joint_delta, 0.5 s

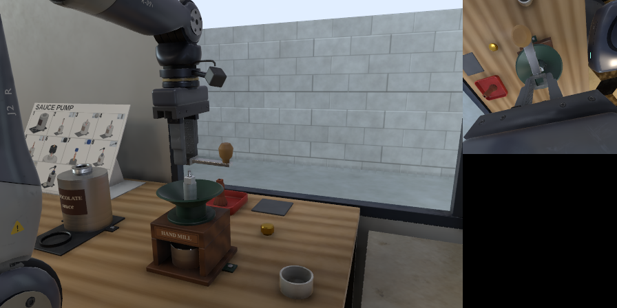R joints -7 11 88 -1 81 -89, 426 43 1012, 0 -2 -100, -99 -11 0, 29. Torso joints 396. Camera -46 -337 1157, 83 50 -23, 51 -86 -2

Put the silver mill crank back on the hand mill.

R502506516496476494483
